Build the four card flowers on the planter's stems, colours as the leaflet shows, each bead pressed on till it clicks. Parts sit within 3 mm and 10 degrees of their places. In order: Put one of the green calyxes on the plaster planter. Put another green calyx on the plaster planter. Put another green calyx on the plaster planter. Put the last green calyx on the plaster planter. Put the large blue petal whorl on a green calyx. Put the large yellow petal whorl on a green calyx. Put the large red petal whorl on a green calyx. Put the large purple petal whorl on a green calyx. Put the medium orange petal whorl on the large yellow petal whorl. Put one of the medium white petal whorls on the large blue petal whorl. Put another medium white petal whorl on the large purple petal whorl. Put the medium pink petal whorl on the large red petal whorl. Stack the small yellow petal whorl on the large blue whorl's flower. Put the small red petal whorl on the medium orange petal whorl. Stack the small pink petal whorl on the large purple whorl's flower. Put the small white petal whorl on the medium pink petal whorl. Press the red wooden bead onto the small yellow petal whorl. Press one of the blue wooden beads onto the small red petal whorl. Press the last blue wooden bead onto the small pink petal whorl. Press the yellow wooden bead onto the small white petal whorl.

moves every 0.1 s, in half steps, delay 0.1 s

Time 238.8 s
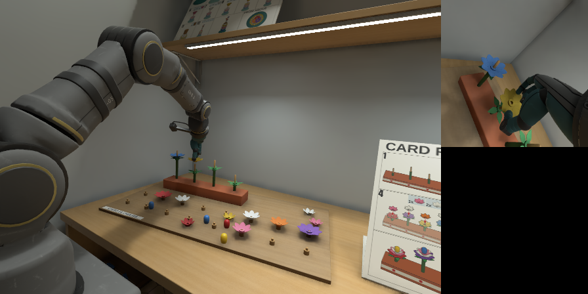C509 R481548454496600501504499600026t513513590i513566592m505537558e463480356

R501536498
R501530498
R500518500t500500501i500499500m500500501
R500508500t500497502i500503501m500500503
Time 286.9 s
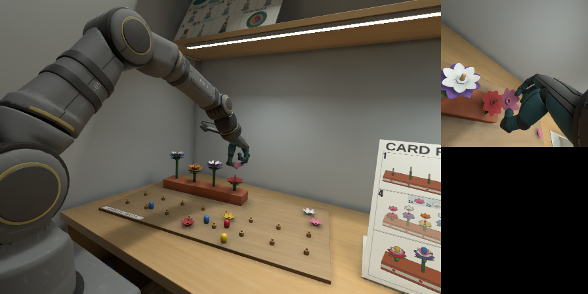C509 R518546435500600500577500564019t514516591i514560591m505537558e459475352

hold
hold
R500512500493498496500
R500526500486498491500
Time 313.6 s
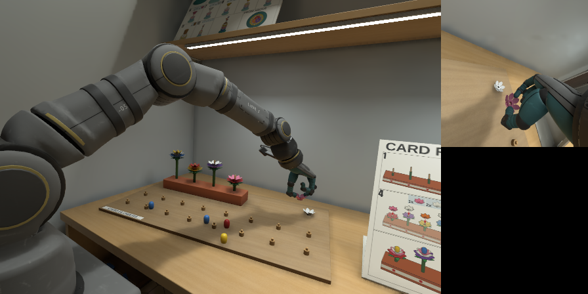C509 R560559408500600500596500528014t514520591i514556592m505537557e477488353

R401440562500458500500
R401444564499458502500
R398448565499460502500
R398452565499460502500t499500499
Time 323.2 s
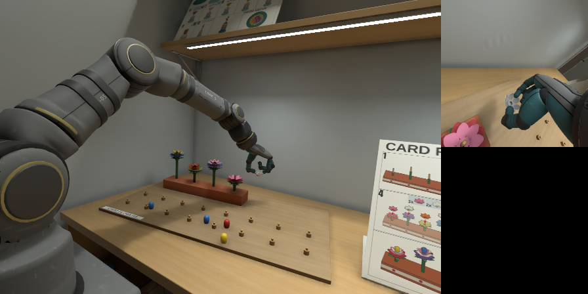C509 R533550432499598521600500503013t515521591i514556592m506536558e457484362

R423486527
R457494515
R481496506499498502500
Rt499501499
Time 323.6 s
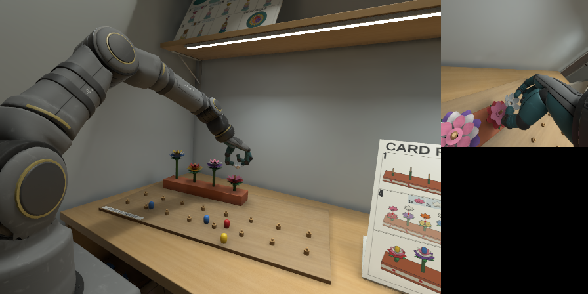C509 R518547437499598521600500508013t515521591i514556592m506536558e449481361

hold
hold
R503514499494494494500
R501528498491488490500
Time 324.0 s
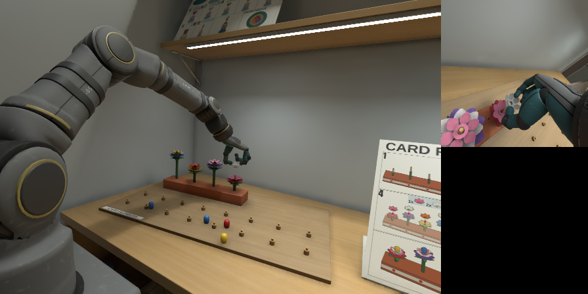C509 R517547437498598521600500508013t514520591i514556592m506536558e449480361

R500538500491490490500
R500536500495494496500
R501536498
R501534498
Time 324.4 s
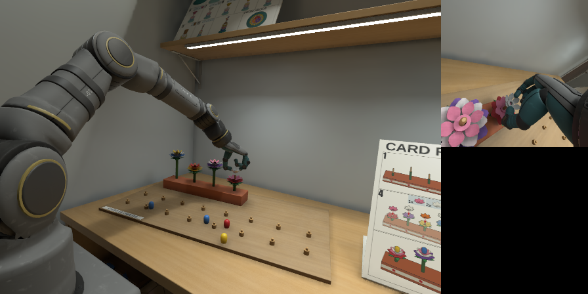C509 R517552437502599516599496514013t514520591i514556592m506536558e448482363

R501524498t500501500i500499500
Rt500499500i500501500
Rt500498500i500502500
Rt500497500i500502500
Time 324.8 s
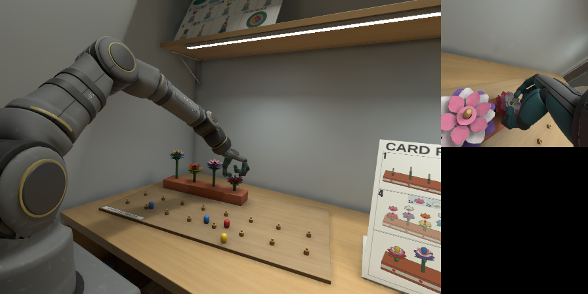C509 R517557437501599516599496514014t514520591i514556592m506536558e448484364

Rt499496500i499504500
Rt499494500i499507500m500500502
Rt499496500m500500503
Rt500498500m500500504
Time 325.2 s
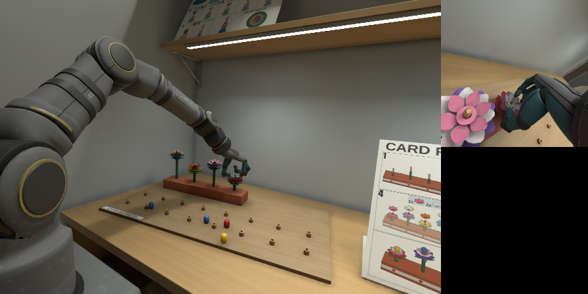C509 R517557437501599516599496514020t513516591i514561592m506536558e448484364

hold
hold
hold
R502486501e506492494
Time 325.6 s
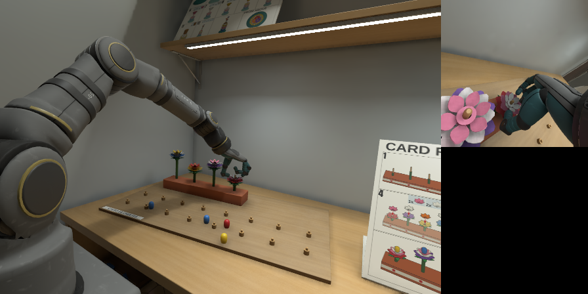C509 R517557437501599516599496514024t513514591i513565592m505536562e448484364

R501470496500498500500t500503500i500497500
R499450478496490499500t501505500i501495500
R494444454494482498500
R489466425492476499500t500502500i500499499
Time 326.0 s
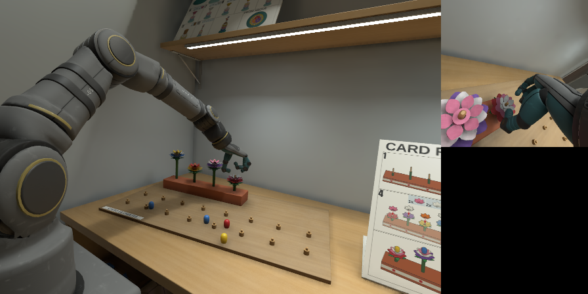C509 R517551435501599515598496517020t514517591i514561592m505536562e448481362

R488502405492472499500i500498499m500500499
R486534396490472499500t500498500i500499500m500500501
R484550397490470499500t500499500i500499500m500500501
R483556399489472501500t500502499i500498499m500500499
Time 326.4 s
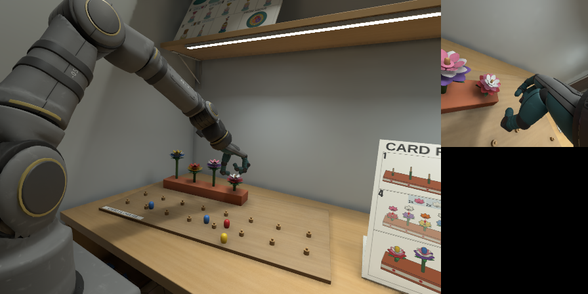C509 R515552419501600510594496533018t514517591i514559591m505536562e447471350

R485560400489472501500t500502500i500501500m499500500
R487560401489472501500i500501500
R486558404490472499500m500500501
R487546420492476499500
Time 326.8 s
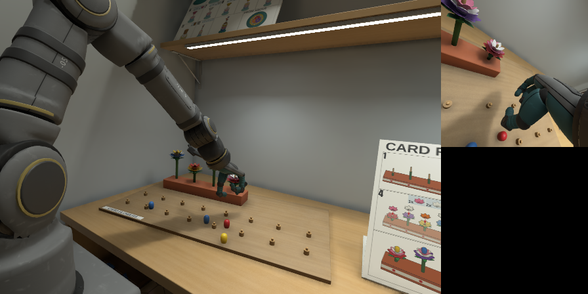C509 R512562402500600504587498549017t514519591i514560591m505536562e447466342

R491534438494482500500
R495518465496490501500
hold
hold
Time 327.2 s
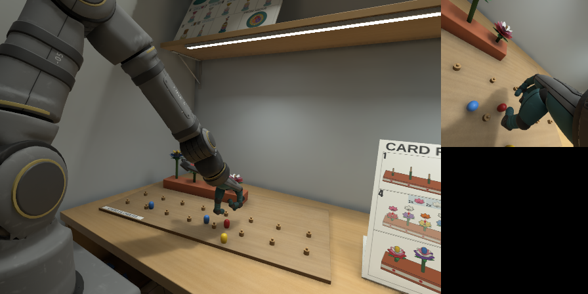C509 R510568391500600500582500558016t514519591i514560591m505536563e449465339

hold
R503516499
R503532499
R503544499
R502540501
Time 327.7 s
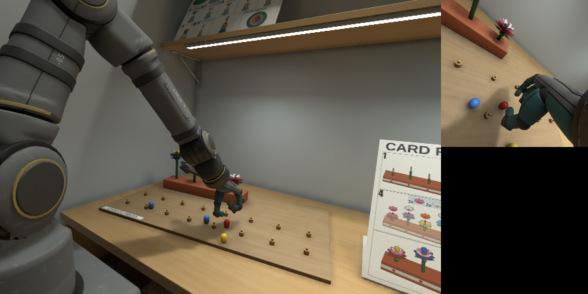C509 R510570391500600500581500558016t514519591i514560591m505536563e449466341

R502526501
hold
hold
Rt500503500i500498500
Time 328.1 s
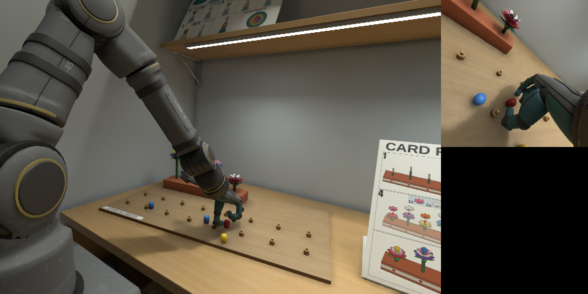C509 R510575391500600500581500558016t514519591i514560591m505536563e449468346

Rt501505500i501495500
hold
Ri500495501
Ri500495501
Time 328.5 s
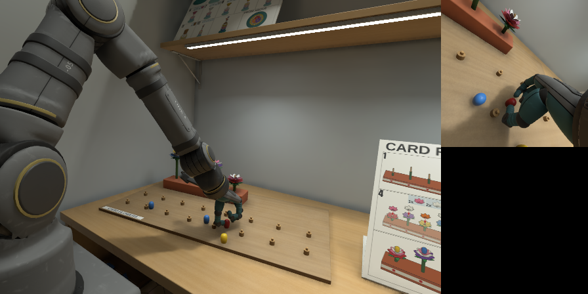C509 R510575391500600500582500558010t515523591i515556591m505536563e449468346

Rt500501500i500495500
Rt500502500i501494500
Rt500503500i501494500
Rt500500499i500498500
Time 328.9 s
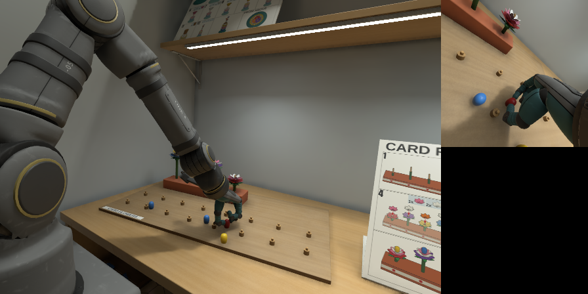C509 R510575391500600500582500558006t515525591i515550592m505536563e449468346

Rt500505497i501495496m500500499
Rt501511494i502489492m500500497
Rt502516492i503486490
Rm500500497
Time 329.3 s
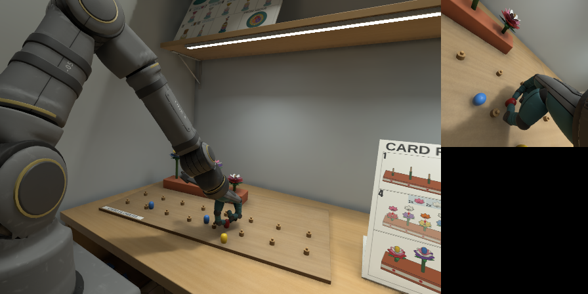C509 R510575391500600500582500558005t515525590i515549592m505536561e449468346

Rt502517491i503484490m500500497
Ri503484490
Rt502517491m500500497
hold
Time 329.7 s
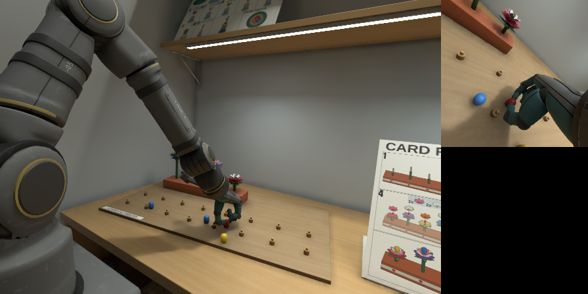C509 R510575391500600500582500558004t515526590i516549592m505536558e449468346

hold
R500484500m500500498
R497464503500498500500
R486436523500492500500
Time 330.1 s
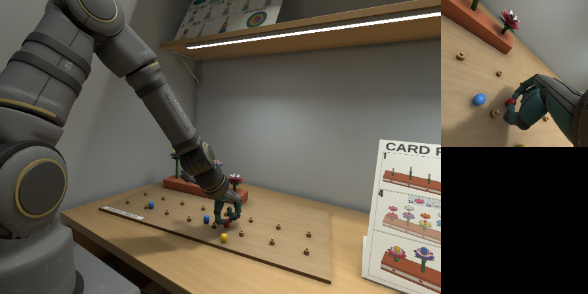C509 R510574391500600500581500558004t515526591i516549592m505537555e449468345

R472418545500484500500m500501498
R458412568500478500500
R447416581500476500500
R440424590500476500500
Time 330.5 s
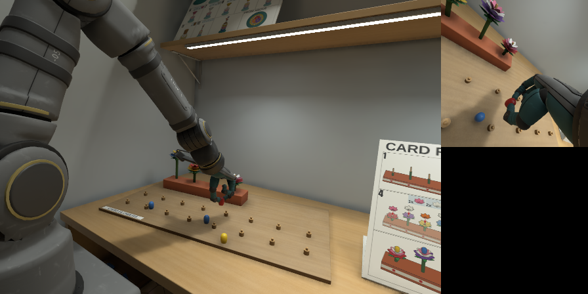C509 R505561399500600500576500565005t515526591i516549592m505537553e449463335

R438430595500476500500
R438434597499476502500
R438438597499476502500
R435442598499476502500
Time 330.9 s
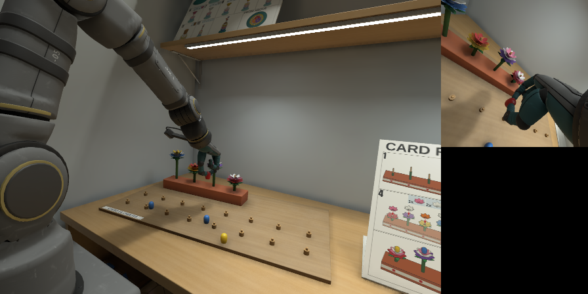C509 R494548416500600499566500576005t515526591i516549592m505538553e448463333

R435446600500476500500
R434450602502476501500
R434454602502476501500
R433458604502476501500
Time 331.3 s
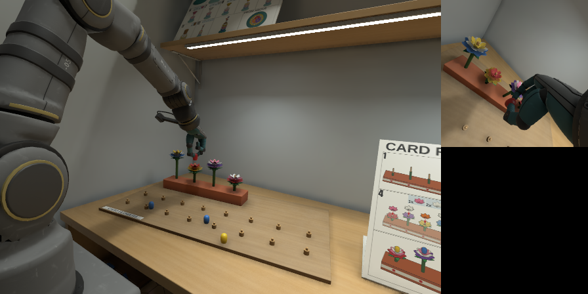C509 R483539434500600499554501584005t515526591i516549592m505538553e448465339

R433462604502476501500
R432472608502476501500
R433480604502476501500
R443490588500480500500
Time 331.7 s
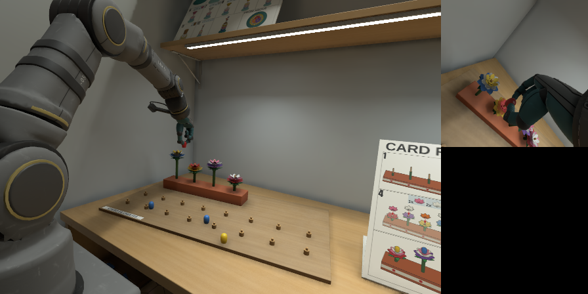C509 R470533452500600499541501591005t515526591i516549592m505538553e448471350

R459498564502486501500
R477500537502492501500
hold
hold
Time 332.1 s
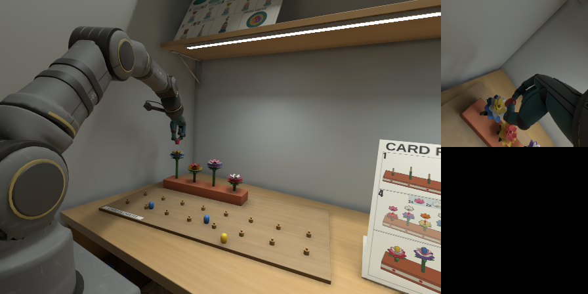C509 R463532463500600499533501594005t515526591i516549592m505538553e448479359

hold
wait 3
R504498501
hold
hold
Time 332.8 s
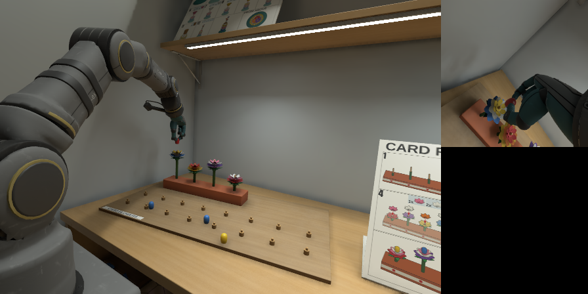C509 R463532463500600500533500594005t515526591i516549592m505538553e448479360

hold
hold
R501512498498502499500
R501526498496502501500
R501536498
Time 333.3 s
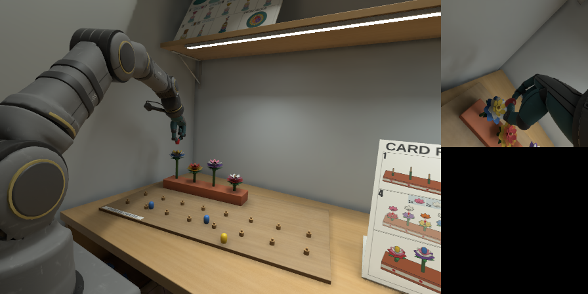C509 R463533463500600499534501594005t515526591i516549592m505538553e448480360

R503536499
R503530499
R503524499
R501516498
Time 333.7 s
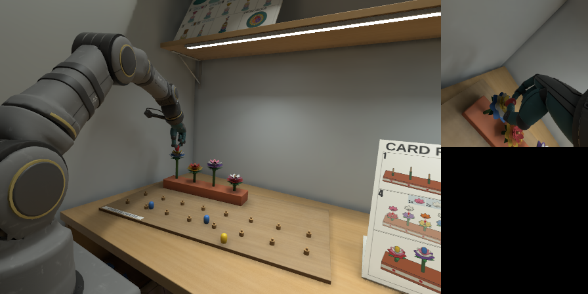C509 R463539463500600498534502594005t515526591i516549592m505538553e448481361

hold
Rt503517491
hold
hold
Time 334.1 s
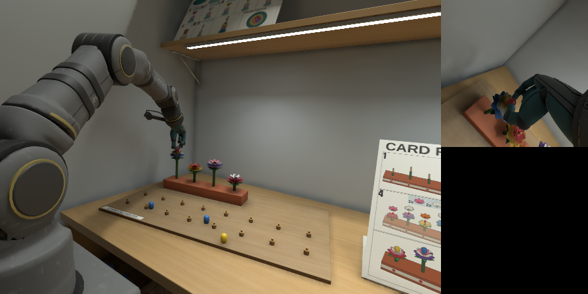C509 R463540463500600498534502594005t515526591i516549592m505538553e448481361

R503506499t504522486i505480485
R503510499t504523485i505479484
R501516498t503525484i505478483
R500522500
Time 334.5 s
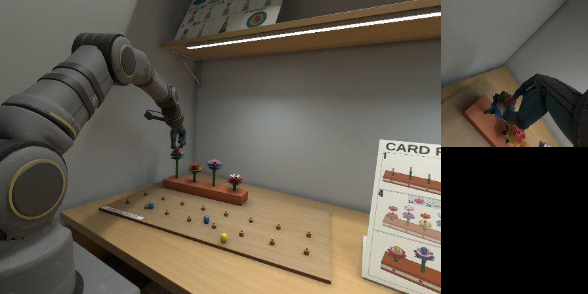C509 R464541463500600498534502594005t517526590i515549592m505538553e448481361

R500524500
hold
hold
R500506500
R500494500
